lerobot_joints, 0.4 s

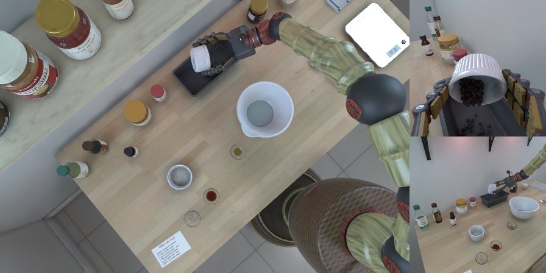R joints 18 48 37 52 79 68 48, 822 6 125, 40 82 -40, 90 -44 -1, 87. Torso joints 348. Camera 550 237 1113, 6 -6 -100, -65 -76 1
{"j1.pos": 18.2, "j2.pos": 47.7, "j3.pos": 36.9, "j4.pos": 51.6, "j5.pos": 78.6, "j6.pos": 68.0, "j7.pos": 47.9, "grip.pos": 66, "t1.pos": 348.4}

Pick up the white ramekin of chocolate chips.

{"j1.pos": 18.8, "j2.pos": 49.6, "j3.pos": 34.7, "j4.pos": 50.9, "j5.pos": 76.9, "j6.pos": 69.8, "j7.pos": 55.2, "grip.pos": 59, "t1.pos": 348.5}
